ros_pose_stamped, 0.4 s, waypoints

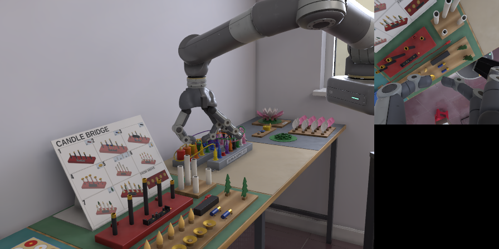R 576 -87 239, 0 -1 -100, -99 -15 0, 19, tips 0 -22 158, 30 122 159, 0 20 160, -30 124 157. Base. Camera 801 1037 570, -16 -96 -23, -98 18 -4
pose: {position: {x: 0.5763, y: -0.0874, z: 0.2387}, orientation: {x: 0.759, y: -0.651, z: 0.002, w: 0.003}}
gripper: {position: 0.0187}
thumb: {thumb_x: 0.0000, thumb_y: -0.0220, thumb_z: 0.1576}
index: {index_x: 0.0303, index_y: 0.1224, index_z: 0.1591}
middle: {middle_x: 0.0000, middle_y: 0.0200, middle_z: 0.1603}
ring: {ring_x: -0.0303, ring_y: 0.1245, ring_z: 0.1569}
base: {forward: 0.0000, left: 0.0000, turn_left: 0.000}

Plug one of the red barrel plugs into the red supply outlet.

pose: {position: {x: 0.6392, y: -0.0251, z: 0.2312}, orientation: {x: 0.910, y: -0.414, z: 0.020, w: 0.017}}
gripper: {position: 0.0188}
thumb: {thumb_x: 0.0000, thumb_y: -0.0219, thumb_z: 0.1575}
index: {index_x: 0.0303, index_y: 0.1248, index_z: 0.1568}
middle: {middle_x: 0.0000, middle_y: 0.0199, middle_z: 0.1604}
ring: {ring_x: -0.0303, ring_y: 0.1245, ring_z: 0.1568}
base: {forward: 0.0001, left: 0.0000, turn_left: 0.000}
